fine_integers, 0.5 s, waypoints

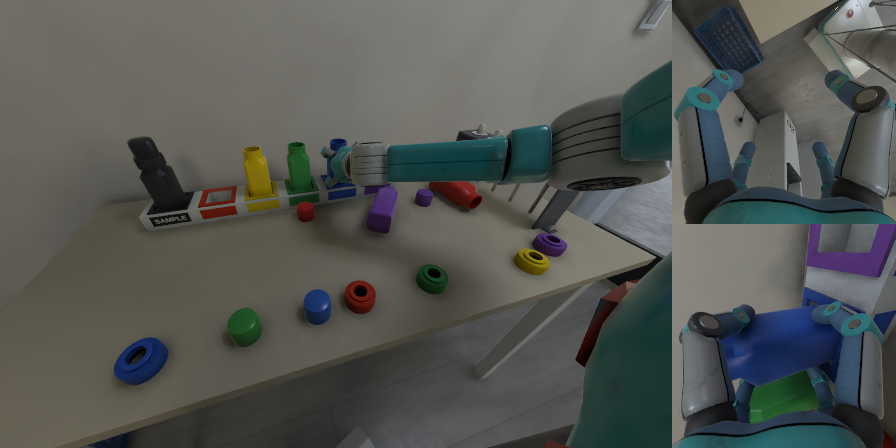R 603 -391 93, 87 -31 -39, -3 74 -67, 74, tips 0 -45 123, 43 0 123, 0 43 123, -42 0 123. L 349 327 326, -1 1 -100, 0 -100 -1, 100, tips 0 57 123, 57 0 123, 0 -57 123, -57 0 123. Base. Head -36 38. Camera 146 -51 339, 64 -46 -62, -59 -81 0
60274,-39062,9272,-4706,19928,-7419,7405,0,-4452,12300,4334,0,12291,0,4293,12285,-4213,0,12279,34942,32706,32565,-31341,-9,122,10008,0,5675,12309,5675,0,12317,0,-5673,12318,-5675,0,12317,0,0,0,-6268,6637

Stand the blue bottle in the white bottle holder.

60199,-39043,9222,-4721,19953,-7402,8643,0,-5115,12298,4981,0,12303,0,5003,12304,-4881,0,12291,34929,32701,32571,-31341,-9,122,10043,0,5692,12306,5710,0,12264,0,-5708,12265,-5710,0,12264,-1,0,0,-6262,6608
